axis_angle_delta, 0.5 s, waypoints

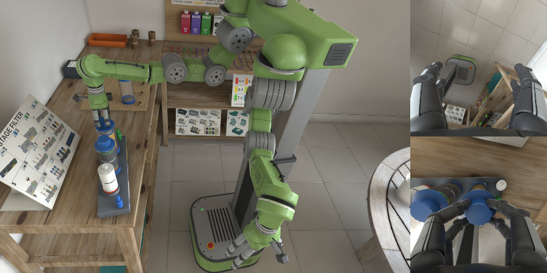R 629 -125 227, 0 0 -100, 5 -100 0, 26, tips 19 -21 145, 18 22 145, -18 22 146, -18 -22 146. L 181 511 221, 0 0 -100, 98 20 0, 126, tips 18 74 147, 18 -74 147, -18 -74 147, -18 74 147. Base. Camera 444 788 965, -21 -70 -68, -97 21 8

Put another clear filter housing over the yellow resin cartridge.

right position: -0.1 0.0 0.0; rotation: -0.04 0.13 -0.99 1.1; gripper: 3.6; thumb: 0.0 -0.5 0.0; index: 0.0 0.5 0.0; middle: 0.0 0.5 0.0; ring: 0.0 -0.5 0.0
left position: -0.1 0.0 0.0; rotation: 0.83 0.41 -0.37 0.1
base: 0.0 0.0 0.0
